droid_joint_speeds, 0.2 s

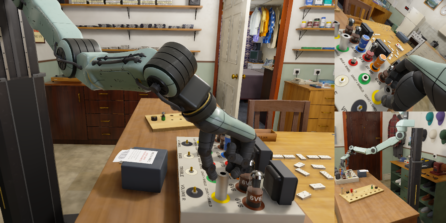R joints 23 54 42 36 -79 -67, 808 -162 125, 4 4 -100, 73 68 5, 29, tips 20 32 148, 30 80 150, 8 79 149, -13 52 68. Torso joints 720. Base. Camera 863 -609 388, -38 88 -29, 92 40 1

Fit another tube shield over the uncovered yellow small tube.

[-0.01, -0.01, 0.19, -0.02, -0.15, 0.12, 0.74, 0.000, 0.000, 0.000, 0.000, 0.000, 0.000, 0.000, 0.008, 0.005, 0.000, -0.011, 0.036, 0.000, 0.000, 0.000, 0.00]
